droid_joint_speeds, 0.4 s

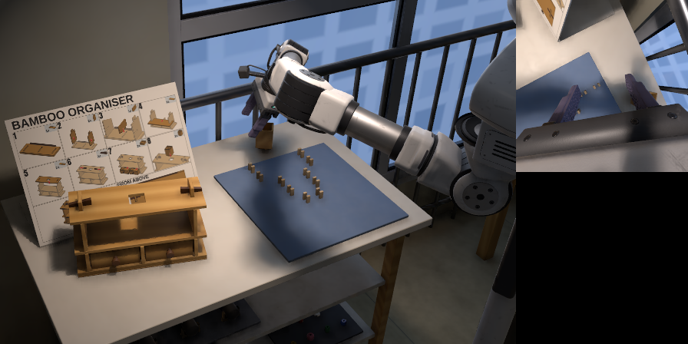R joints -21 106 108 85 98 72 -120, 878 -151 166, 41 16 -90, 75 -62 22, 72. Torso joints 621. Base. Camera -19 1070 1081, 47 -67 -58, -80 -60 3

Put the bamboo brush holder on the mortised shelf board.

[0.71, -0.23, 0.19, -0.69, 0.08, 0.13, 0.58, 0.34, 0.000, 0.000, 0.000, 0.000]
